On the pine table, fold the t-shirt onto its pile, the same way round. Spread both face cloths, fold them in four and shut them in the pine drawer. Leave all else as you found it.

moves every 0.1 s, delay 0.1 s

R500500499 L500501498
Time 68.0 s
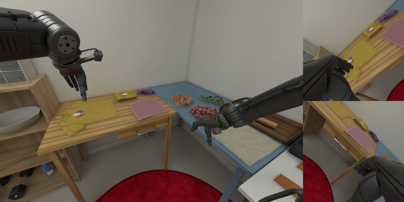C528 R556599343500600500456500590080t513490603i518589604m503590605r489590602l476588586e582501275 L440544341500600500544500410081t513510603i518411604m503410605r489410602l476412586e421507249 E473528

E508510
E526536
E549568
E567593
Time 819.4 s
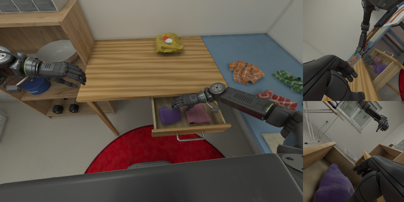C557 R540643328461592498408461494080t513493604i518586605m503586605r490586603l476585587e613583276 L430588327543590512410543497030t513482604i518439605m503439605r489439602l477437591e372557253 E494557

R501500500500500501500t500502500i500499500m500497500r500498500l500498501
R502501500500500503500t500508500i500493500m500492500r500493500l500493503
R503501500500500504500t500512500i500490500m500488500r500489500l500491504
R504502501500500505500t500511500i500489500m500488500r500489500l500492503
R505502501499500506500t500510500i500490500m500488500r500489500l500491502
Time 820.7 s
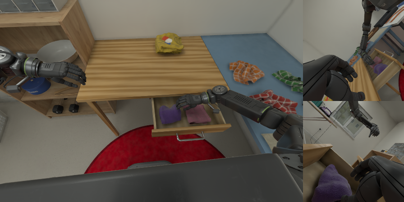C557 R543645330447585497415447494040t513513604i518566605m503566605r490567603l477569592e610588275 L430588327543590512410543497030t513482604i518439605m503439605r489439602l477437591e372557253 E494557

R501510503500500503500
R501511502m500500501
R501512502e494504505
R501511501500500501500e495502505
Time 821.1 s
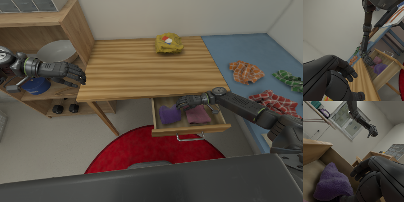C557 R543648331444583496417444494042t513512604i518567605m503567605r490567603l477569592e608590276 L430588327542590512410543497030t513482604i518439605m503439605r489439602l477437591e372557253 E494557

R501508501
R500506501
R500503500
hold
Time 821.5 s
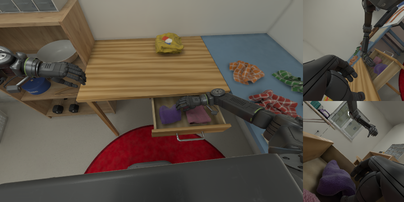C557 R544650332443582496418443494042t513512604i518567605m503566606r490567603l477569592e606591277 L430588327543590512410543497030t513482604i518439605m503439605r489439602l477437591e372557253 E494557

hold
R500502499
R500503499
R499505499
R499506499
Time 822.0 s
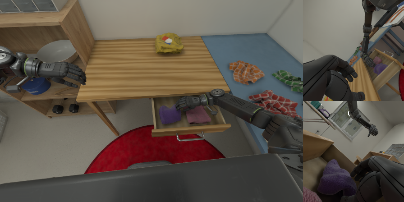C557 R543651332443582496418443494042t513512604i518567605m503566606r490567603l477569592e606592277 L430588327543590512410543497030t513482604i518439605m503439605r489439602l477437591e372557253 E494557

R499507499500500499500
R498508499
R497508499
R496508499
